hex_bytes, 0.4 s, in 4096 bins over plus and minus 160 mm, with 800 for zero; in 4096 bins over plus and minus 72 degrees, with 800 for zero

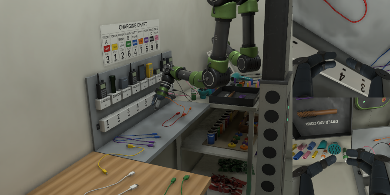R 452 428 2087, -20 97 10, -49 -1 -87, 21, tips 0 -19 129, 12 19 131, -12 19 131. L 11 536 1670, -45 84 30, -11 28 -95, 21, tips 0 19 129, 12 -19 130, -12 -19 130. Base. Camera 646, -2 27 96, 100 6 0

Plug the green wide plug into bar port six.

8028057FC800800800D5880080080080080080080080080050DCDA88A7687344EFD5D800800800800800800800800800800800800
